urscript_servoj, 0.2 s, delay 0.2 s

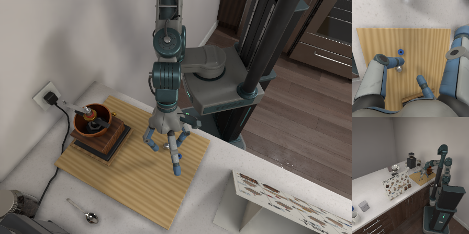R joints 10 -86 1 117 1 42 73, 330 355 1003, 10 33 -94, 99 1 11, 52, tips 0 -34 157, 124 0 138, 0 37 157, -124 0 138. Torso joints 580. Base. Camera 377 648 1699, -13 -49 -87, -97 24 1
servoj([0.1778, -1.4924, 0.0204, 2.0461, 0.0201, 0.7274, 1.2752])
rq_move(172)
set_thumb([0.000, -0.034, 0.157])
set_index([0.124, 0.000, 0.138])
set_middle([0.000, 0.037, 0.157])
set_ring([-0.124, 0.000, 0.138])
set_torso([0.580])
set_base([0.000, 0.000, 0.0000])

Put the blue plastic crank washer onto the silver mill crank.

servoj([-0.0293, -1.3511, 0.2563, 1.8290, -0.0003, 1.0260, 1.3546])
rq_move(197)
set_thumb([0.000, -0.027, 0.157])
set_middle([0.000, 0.029, 0.156])
set_base([0.000, 0.000, 0.0003])
